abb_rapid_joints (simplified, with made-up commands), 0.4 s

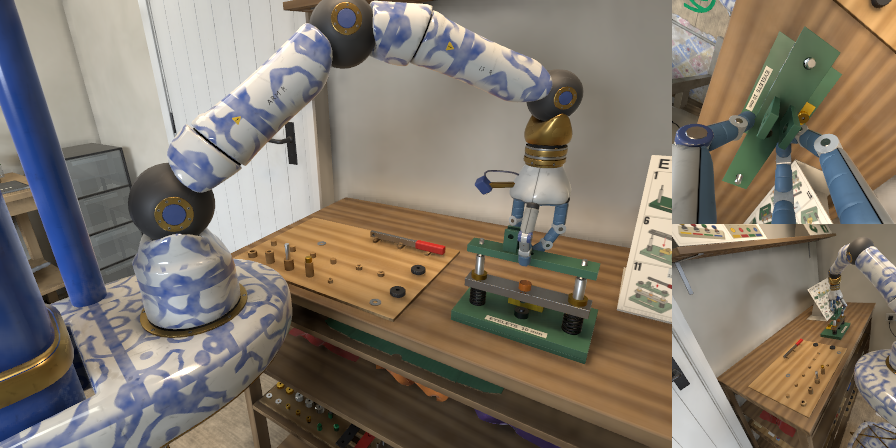R joints 18 46 -23 72 19 66 -55, 544 -294 148, 0 1 -100, 98 22 0, 20, tips 0 -43 146, 4 2 145, -5 2 146. Torso joints 534. Base. Camera -104 -559 464, 59 72 -38, 76 -65 -6
MoveAbsJ [18.1,46.1,-23.1,72.1,18.5,65.5,-55.1], v10, fine, tool0;
g_MoveTo 19.9;
Set_thumb [0.0,-43.2,145.9];
Set_index [4.3,2.4,145.2];
Set_middle [-5.1,2.4,145.9];
Set_torso [533.5];
Set_base [0.0,0.0,0.0];

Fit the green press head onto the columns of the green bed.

MoveAbsJ [18.0,46.7,-23.0,72.4,18.5,64.8,-55.0], v30, fine, tool0;
g_MoveTo 35.9;
Set_thumb [0.0,-10.6,135.0];
Set_index [-28.5,-16.8,111.8];
Set_middle [29.7,-16.6,111.3];
